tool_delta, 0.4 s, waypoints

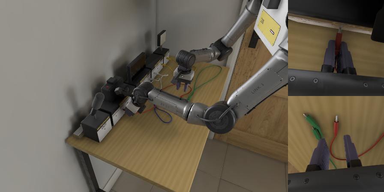R 194 641 878, 0 100 0, -89 0 46, 30. L -87 669 719, -44 87 23, 46 0 89, 8. Base. Camera 1493, -1 62 78, 100 2 0

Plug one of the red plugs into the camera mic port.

R500501500 L517500503500502500492 B500500500
